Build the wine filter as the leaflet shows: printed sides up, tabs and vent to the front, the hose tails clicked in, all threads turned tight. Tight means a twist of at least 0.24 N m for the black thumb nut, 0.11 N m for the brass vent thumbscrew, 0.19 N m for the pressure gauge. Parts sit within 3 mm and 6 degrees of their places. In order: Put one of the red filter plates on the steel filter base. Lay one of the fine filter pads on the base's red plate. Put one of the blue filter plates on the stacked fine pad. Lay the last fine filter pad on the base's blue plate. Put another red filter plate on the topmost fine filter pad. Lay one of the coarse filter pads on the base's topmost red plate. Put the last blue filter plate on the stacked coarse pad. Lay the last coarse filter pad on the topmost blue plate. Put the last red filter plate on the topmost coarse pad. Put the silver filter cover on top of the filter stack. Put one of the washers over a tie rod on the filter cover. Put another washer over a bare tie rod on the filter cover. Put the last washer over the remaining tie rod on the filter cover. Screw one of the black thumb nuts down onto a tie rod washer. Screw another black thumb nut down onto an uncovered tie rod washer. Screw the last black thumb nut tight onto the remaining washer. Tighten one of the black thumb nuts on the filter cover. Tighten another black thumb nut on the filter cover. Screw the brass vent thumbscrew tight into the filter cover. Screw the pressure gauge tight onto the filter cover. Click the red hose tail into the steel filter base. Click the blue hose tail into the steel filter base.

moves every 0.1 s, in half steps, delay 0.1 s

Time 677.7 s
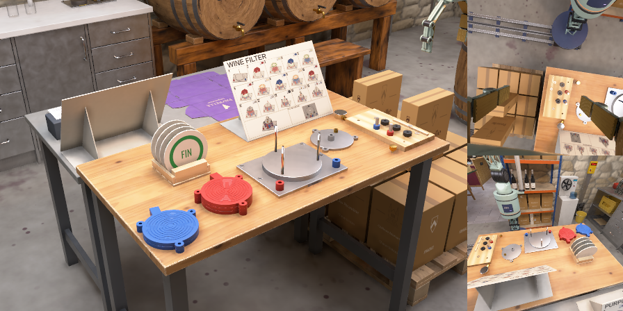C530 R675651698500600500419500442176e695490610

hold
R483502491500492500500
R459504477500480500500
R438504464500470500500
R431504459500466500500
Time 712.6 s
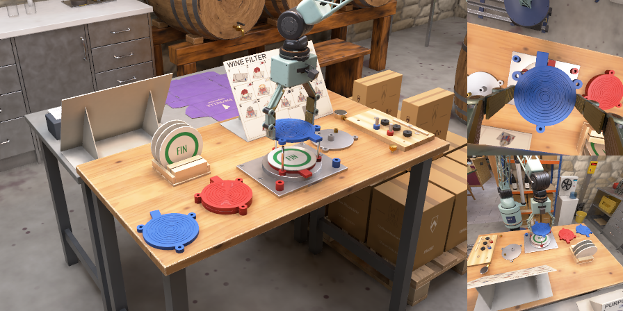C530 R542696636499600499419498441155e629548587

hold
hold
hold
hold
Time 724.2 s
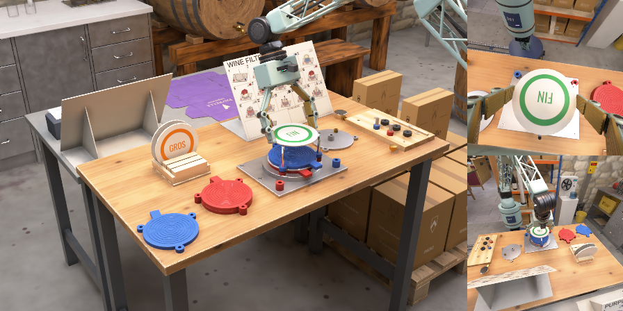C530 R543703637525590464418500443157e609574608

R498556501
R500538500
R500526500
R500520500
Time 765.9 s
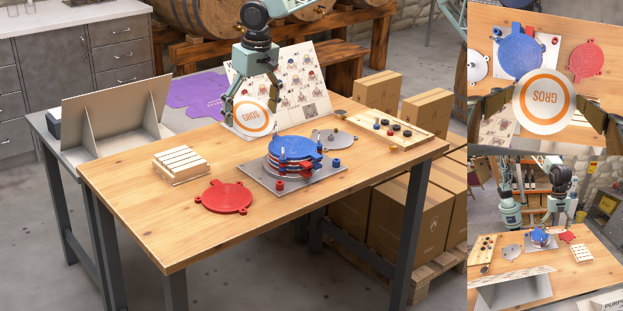C530 R512687640495600506418499442157e614558585

R599520492459502468500
R599520492456500468500
R596522491456500468500
R581526493463500471500
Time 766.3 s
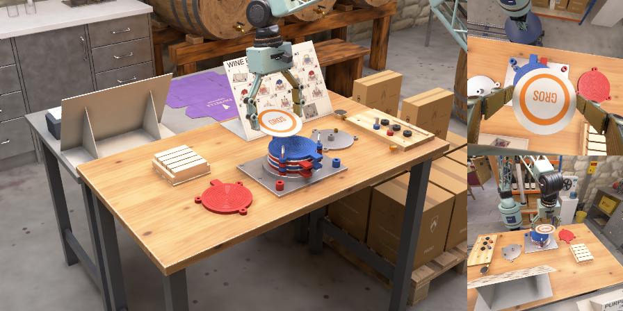C530 R533690638514597478418499443157e614563597

R553532495475500480500
R527532499
R512518500497498495500
R504506500
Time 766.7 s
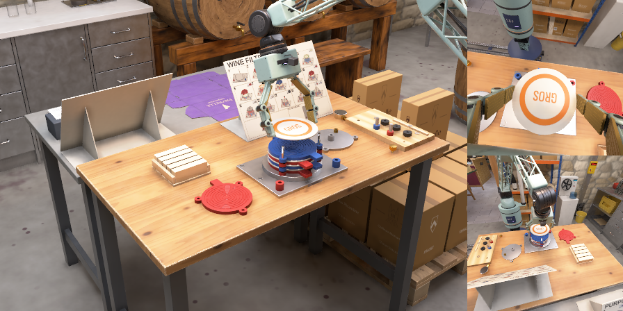C530 R543696637524590464418499443157e611571607

hold
hold
hold
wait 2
R500528500
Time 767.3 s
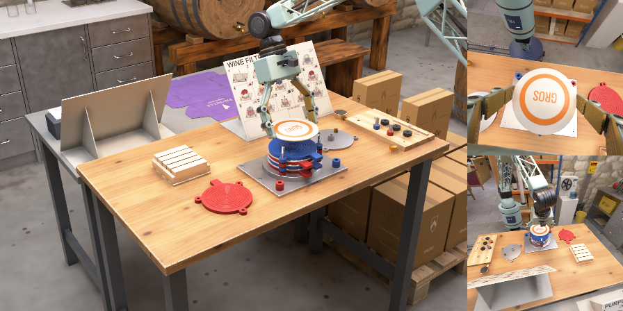C530 R543697637525590464418500443157e611572607

R500556500
R500562500
R500550500
R500536500
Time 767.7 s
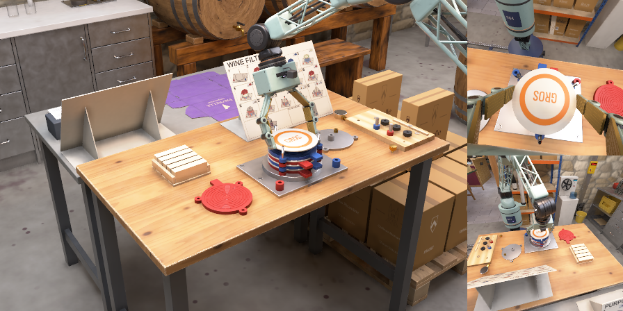C530 R543707637526589463418500443157e608576609

R498522501
R500508500
hold
R500504500
